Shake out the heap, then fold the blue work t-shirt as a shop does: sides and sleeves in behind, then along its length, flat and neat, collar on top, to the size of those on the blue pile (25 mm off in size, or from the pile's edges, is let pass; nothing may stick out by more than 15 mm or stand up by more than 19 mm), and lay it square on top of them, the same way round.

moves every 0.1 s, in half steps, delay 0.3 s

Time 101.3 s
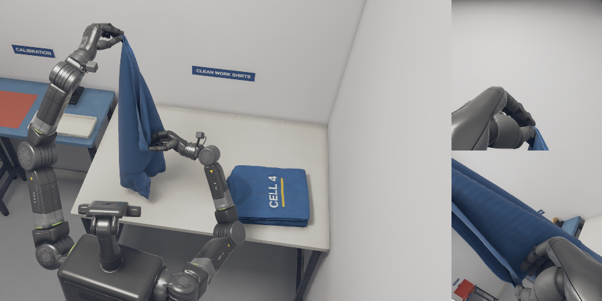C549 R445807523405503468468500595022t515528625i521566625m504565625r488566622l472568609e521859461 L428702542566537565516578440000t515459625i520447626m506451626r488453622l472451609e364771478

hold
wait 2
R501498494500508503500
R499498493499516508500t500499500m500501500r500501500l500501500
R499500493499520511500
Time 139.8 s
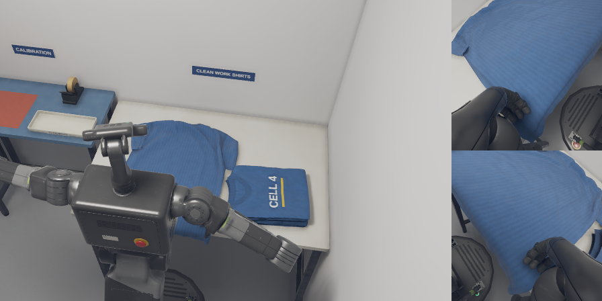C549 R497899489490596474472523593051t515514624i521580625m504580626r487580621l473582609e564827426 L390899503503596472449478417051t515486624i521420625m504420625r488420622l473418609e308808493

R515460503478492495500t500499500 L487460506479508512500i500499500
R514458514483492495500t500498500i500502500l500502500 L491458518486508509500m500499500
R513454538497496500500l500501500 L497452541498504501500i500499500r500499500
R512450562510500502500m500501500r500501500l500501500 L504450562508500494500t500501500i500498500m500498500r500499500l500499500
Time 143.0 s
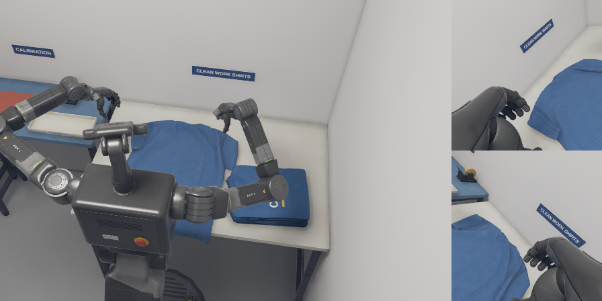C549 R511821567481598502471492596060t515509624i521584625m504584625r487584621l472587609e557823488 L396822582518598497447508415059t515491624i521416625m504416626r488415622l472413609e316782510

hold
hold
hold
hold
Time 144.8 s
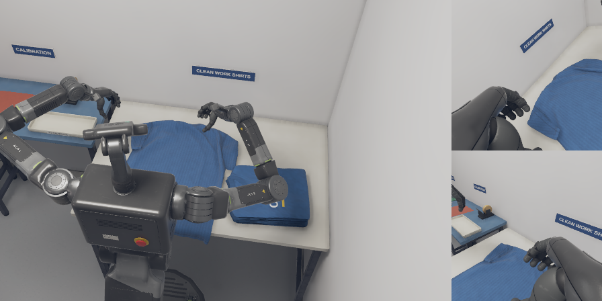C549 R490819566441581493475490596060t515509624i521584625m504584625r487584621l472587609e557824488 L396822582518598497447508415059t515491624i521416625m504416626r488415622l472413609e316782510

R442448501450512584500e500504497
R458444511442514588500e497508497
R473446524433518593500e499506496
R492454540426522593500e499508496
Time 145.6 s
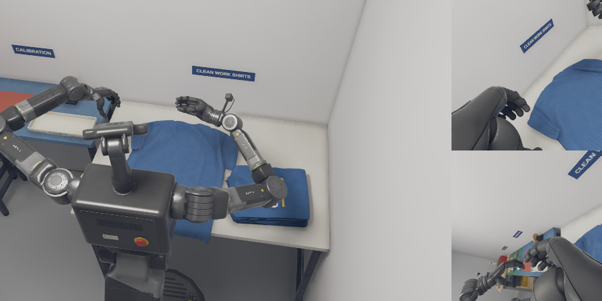C549 R470798571404474491482535592060t515509624i521584625m504584625r487584621l472587609e557826487 L396822582518598497447508415059t515491624i521416625m504416626r488415622l472413609e316782510

R591454591448546573500
R602452587455550565500e508452522
R611460580456554556500e509446521
R612476569454554548500e509446518
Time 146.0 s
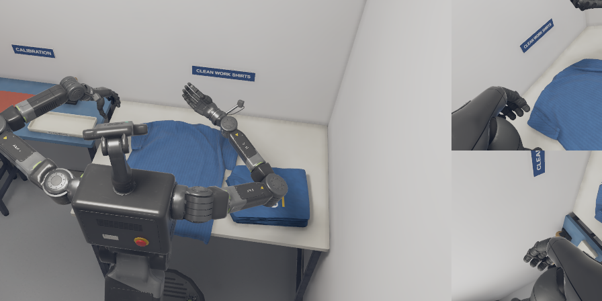C549 R482789588436430532472559576060t515509624i521584625m504584625r487584621l472587609e557825487 L396822582518598497448508415059t515491624i521416625m504416626r488415622l472413609e316782510

R614494555450556543500
R610514537445554540500
R603532519441554538500
R595544500437550533500
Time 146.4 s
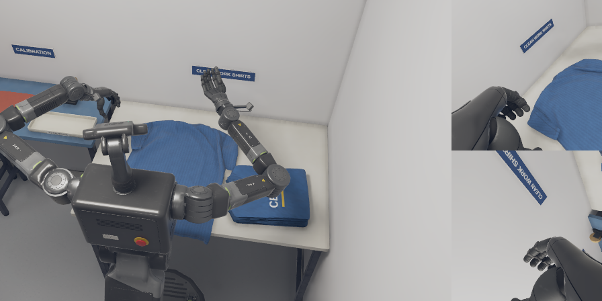C549 R504783605480429568473571566060t515509624i521584625m504584625r487584621l472587609e558815491 L396822582518598497447508415059t515491624i521416625m504416626r488415622l472413609e316781510

R587552481434548533500e507442505
R581552463432546534500e507438502
R568548450436546539500e502440506
R554546443440544546500e499452506
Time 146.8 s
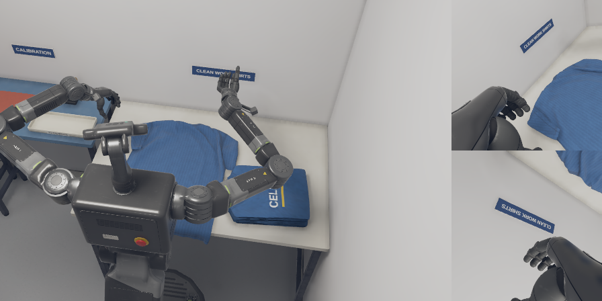C549 R525791609521461589474586544060t515509624i521584625m504584625r487584621l472587609e560805493 L396822582518598497447508415059t515491624i521416625m504416626r488415622l472413609e316782510

R540542442444544555500e497460505 Le500502500
R526540446452544565500e497470505
R508542455460548574500e495480509
R492540468467552580500e493490511
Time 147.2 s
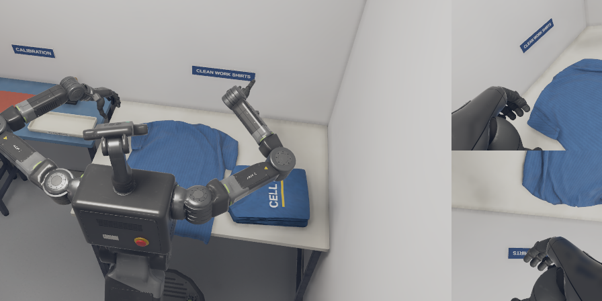C549 R539803600552508585458589517060t515509624i521584625m504584625r487584621l472587609e561794494 L396822582518598497447508415059t515491624i521416625m504416626r488415622l472413609e316782510

R481538480471556585500e492498512
R474530487476556584500e493500511
R472520494477554580500e492504512
R471512495478550574500e493504511
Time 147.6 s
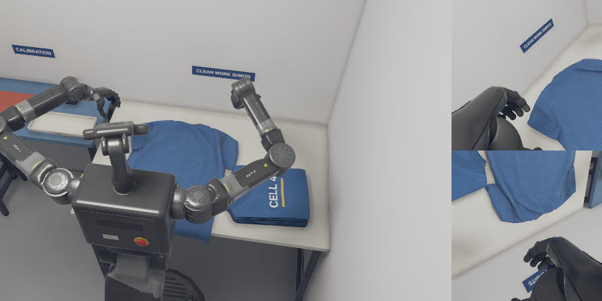C549 R540813591559556559424563516060t515509624i521584625m504584625r487584621l472587609e560790495 L396822582518598497448508415059t515491624i521416625m504416626r488415622l472413609e316782510

R473504499477546567500e492508509
R474500500479542560500e495502507
R476494502480538552500
R478490502482532545500
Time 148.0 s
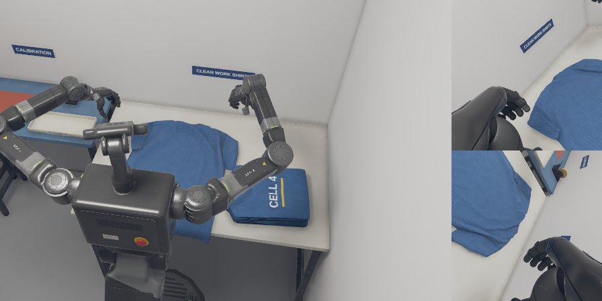C549 R535818589540585533411528536060t515509624i521584625m504584625r487584621l472587609e559790497 L396822582518598497447508415059t515491624i521416625m504416626r488415622l472413609e316782510

R483488501485526538500
R488490502488522533500
R491490502492518525500
R493494501493512516500
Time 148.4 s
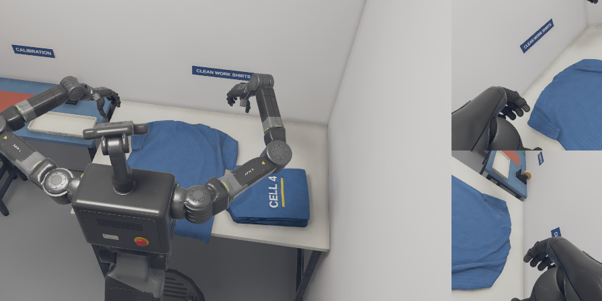C549 R529818589509599512419500558060t515509624i521584625m504584625r487584621l472587609e557791498 L396822582518598497447508415059t515491624i521416625m504416626r488415622l472413609e316781510

R496494498495506509500
R499496498498502504500
hold
hold
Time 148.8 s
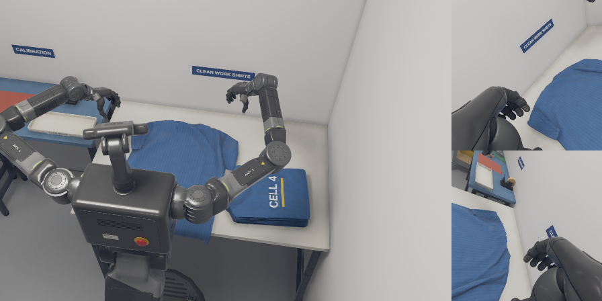C549 R526816590495600506426492567060t515509624i521584625m504584625r487584621l472587609e557792499 L396822582518598497447508415059t515491624i521416625m504416626r488415622l472413609e316781510

hold
hold
hold
R499496496
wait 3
R500498497
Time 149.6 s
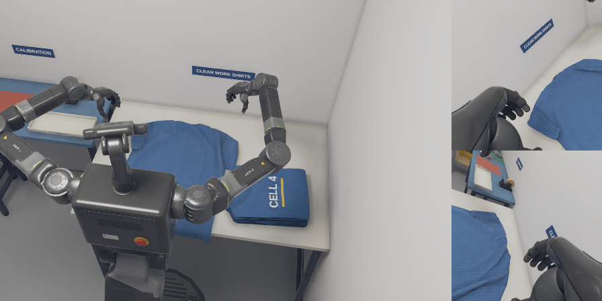C549 R526816590493600506426491567060t515509624i521584625m504584625r487584621l472587609e557792499 L396822582518598497448508415059t515491624i521416625m504416626r488415622l472413609e316781510

R500504497e498510501 L499504498e498518501
R500516497e497530505 L499516498e500538503
R499530498e495552507 L499530498e499558506
R499542498e493570511 L500542497e499574506
R499548498e493576511 L500548497e499580506
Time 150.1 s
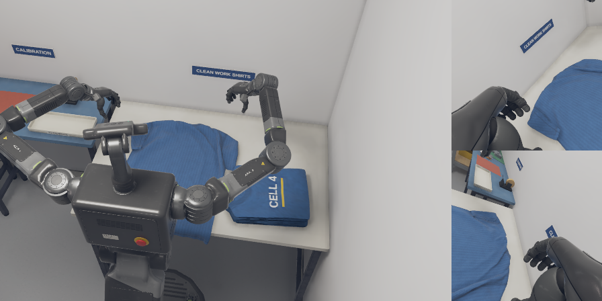C549 R526816589494600506427491567060t515509624i521584625m504584625r487584621l472587609e557792499 L396822582518598498447508415059t515491624i521416625m504416626r488415622l472413609e316782510

R499562498e495580509 L500562497e499582506
R500558500e496572508 L500556500e499574506
R502550499e498564507 L500550500e499568506
R500540497e499558508 L500540500e499560506
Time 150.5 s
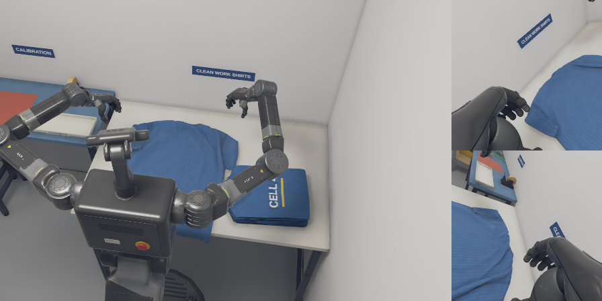C549 R526825589494600506426491567060t515509624i521584625m504584625r487584621l472587609e556804501 L396831582518598497448508415059t515491624i521416625m504416626r488415622l472413609e316795511

R500542497e499558508 L500542497499500498500e499560506
R499544498e499556508 L500542497e499558506
R500542500e499554508 L500542497e499556506
R499540498e499552508 L502540499e499554508
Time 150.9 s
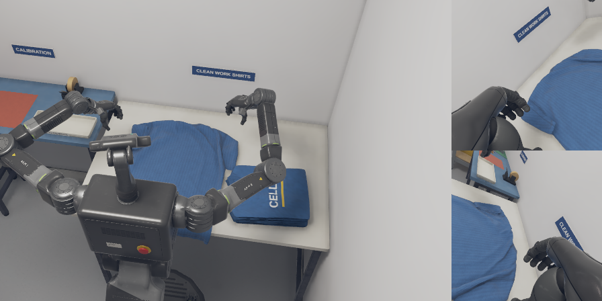C549 R526835590494600506426491567060t515509624i521584625m504584625r487584621l472587609e556817502 L396841582518598498448508415059t515491624i521416625m504416626r488415622l472413609e316808512

R500536497e502550509 L502538499e501552507
R500536497e502550509 L502536499e499552508
R500540497498500501500e502554509 L499540498e499556508
R499544498e502558509 L499544498e499560508
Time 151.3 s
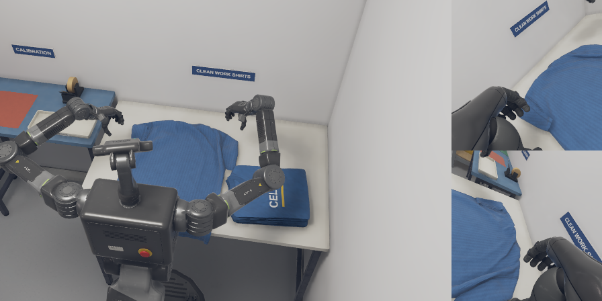C549 R526844590494600506426491567060t515509624i521584625m504584625r487584621l472587609e556828503 L396850582519598497448507415059t515491624i521416625m504416626r488415622l472413609e316819513

R499546498e503560510 L499546498e499562508
R502546499e503564510 L500544497e499562508
R500544497e503564510 L500544497e499564511
R500542497e503564510 L500544497e499564511
